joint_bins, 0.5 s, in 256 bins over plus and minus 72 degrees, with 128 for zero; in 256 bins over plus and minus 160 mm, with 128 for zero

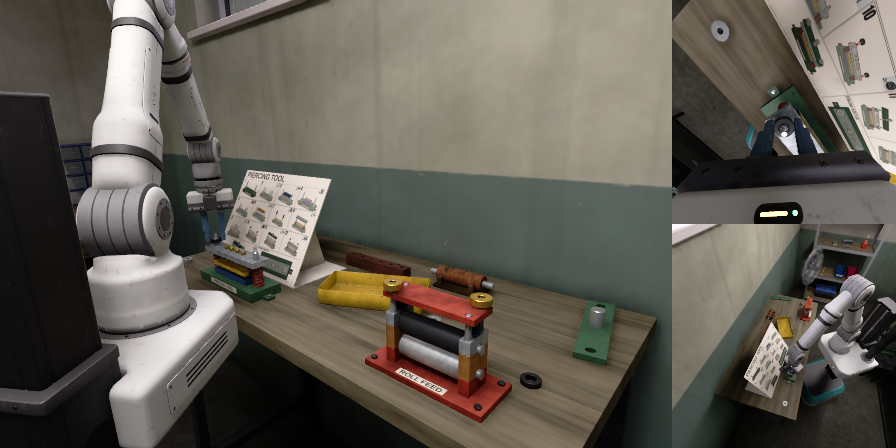R joints -11 21 124 0 35 -14, 472 82 111, 0 -1 -100, 43 -90 0, 28. Torso joints 540. Base. Camera -494 -453 402, 95 20 -25, 20 -98 -5

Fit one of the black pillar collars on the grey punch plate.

128 130 128 128 126 128 97 128 128 128 128
